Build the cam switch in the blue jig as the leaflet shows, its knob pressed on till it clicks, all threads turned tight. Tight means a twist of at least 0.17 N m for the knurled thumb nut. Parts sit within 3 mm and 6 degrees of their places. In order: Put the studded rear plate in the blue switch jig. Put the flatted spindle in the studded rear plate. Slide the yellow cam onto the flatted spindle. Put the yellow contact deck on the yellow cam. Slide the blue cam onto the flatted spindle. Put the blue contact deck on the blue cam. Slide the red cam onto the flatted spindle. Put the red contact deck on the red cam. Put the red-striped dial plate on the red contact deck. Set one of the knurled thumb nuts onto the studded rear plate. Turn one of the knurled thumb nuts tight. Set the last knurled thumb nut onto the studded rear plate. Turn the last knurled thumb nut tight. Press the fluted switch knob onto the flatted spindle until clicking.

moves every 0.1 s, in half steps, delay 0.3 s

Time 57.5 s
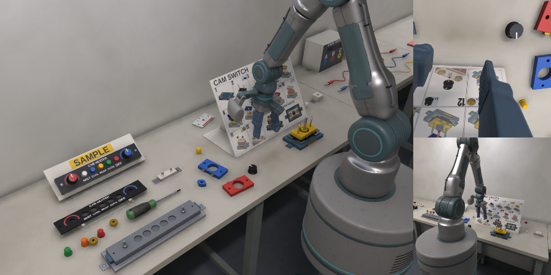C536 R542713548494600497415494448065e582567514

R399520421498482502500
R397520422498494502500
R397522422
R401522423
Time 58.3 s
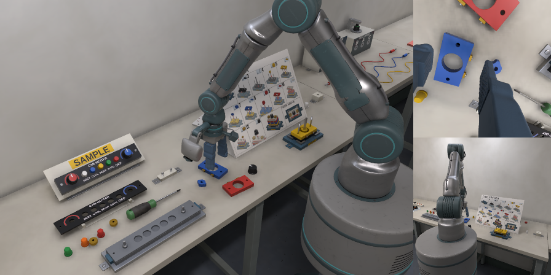C536 R500723516497600494443493418065e554579502

hold
hold
R502496500
hold
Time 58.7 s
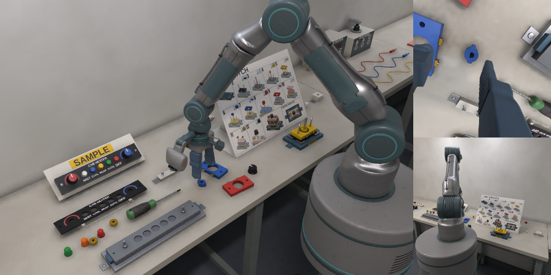C536 R491725510496600494443493418065e548583497

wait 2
R504496500
hold
R504498500
hold
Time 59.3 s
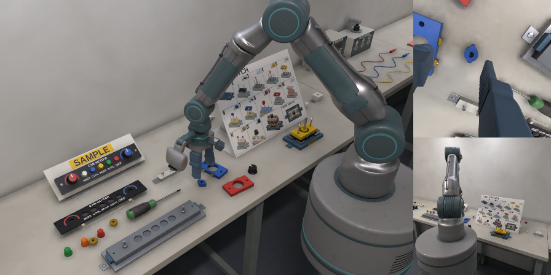C536 R491725510496600494443492418065e548583498

hold
R502496500500500502470
hold
hold
hold
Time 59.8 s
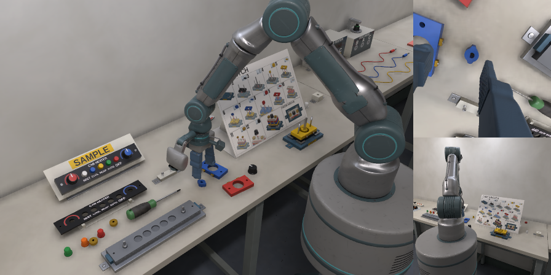C536 R491725510496600494443492418065e548583498

hold
hold
R506506498
R508520498
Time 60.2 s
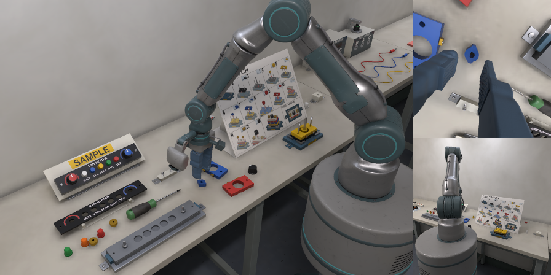C536 R491724510495600494443492418035e548583498

R510530500
R508534500
R506532500
R504528500
R504522500
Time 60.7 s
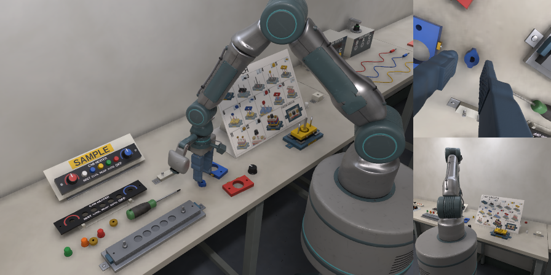C536 R492729510495600494443492418035e546585498

R502516500
R502508500
hold
hold
